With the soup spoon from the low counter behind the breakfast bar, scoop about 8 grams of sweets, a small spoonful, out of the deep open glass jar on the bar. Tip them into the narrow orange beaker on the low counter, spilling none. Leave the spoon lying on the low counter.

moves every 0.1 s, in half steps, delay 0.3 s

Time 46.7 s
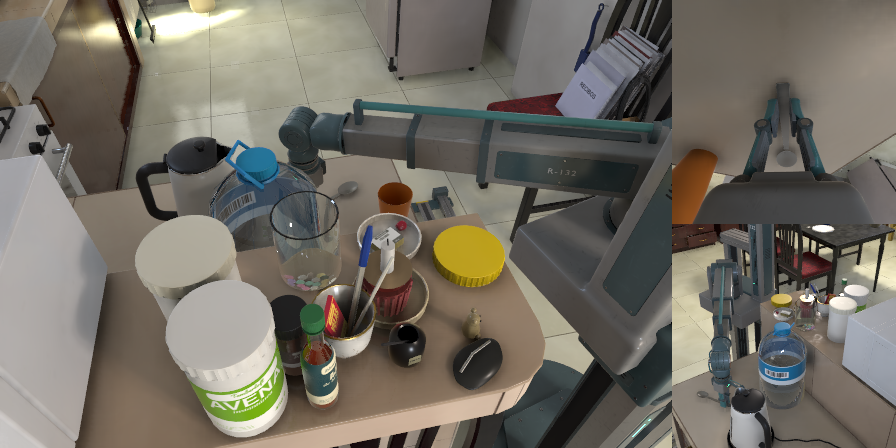C547 R475706460501600501436500577014e499647452

hold
hold
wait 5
R500494500
R500486500
R500468500
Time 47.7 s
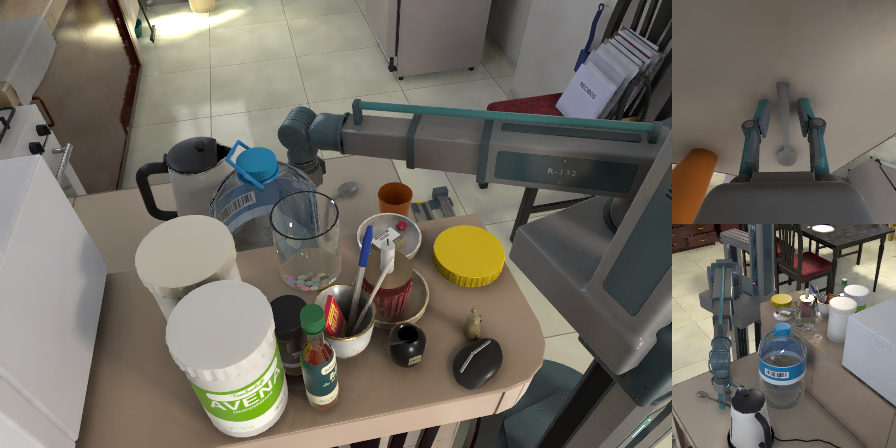C547 R475706460502600501436500577037e498647452

R500448500
R500424500
R500402500
R500396500
R500404500
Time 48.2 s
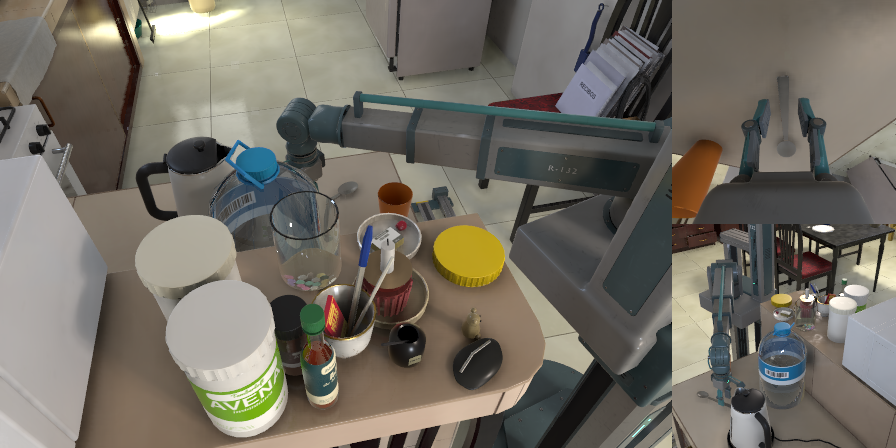C547 R475700460502600501436500577037e498643452

R500424500
R498448500
R498470500500500500500
hold
R500496500
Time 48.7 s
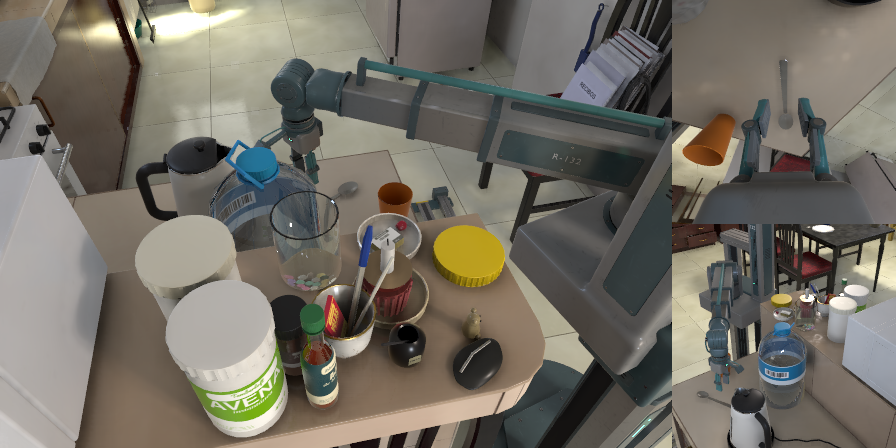C547 R475679460501600501436500577037e498625452

hold
hold
hold
hold
hold
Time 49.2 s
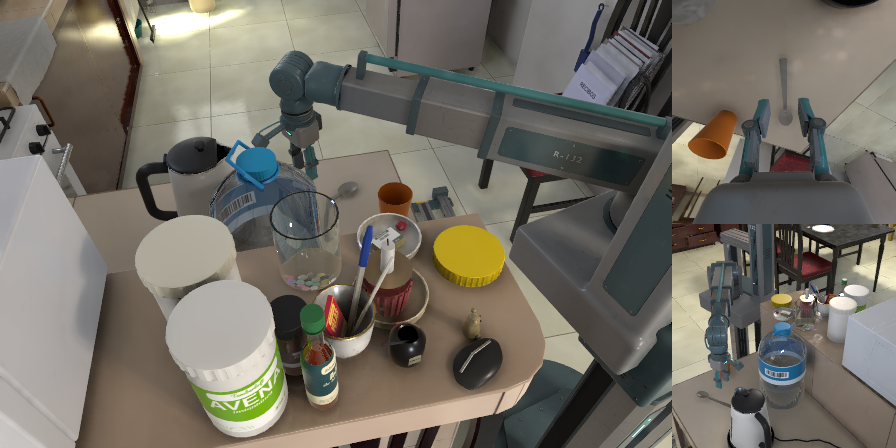C547 R475676460501600501436500577037e498622452

hold
hold
hold
hold
hold
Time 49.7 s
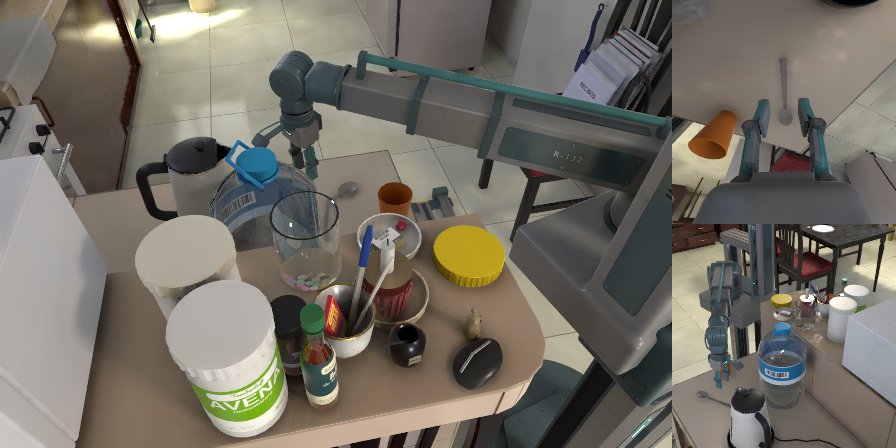C547 R475676460501600501436500577037e498622452

done
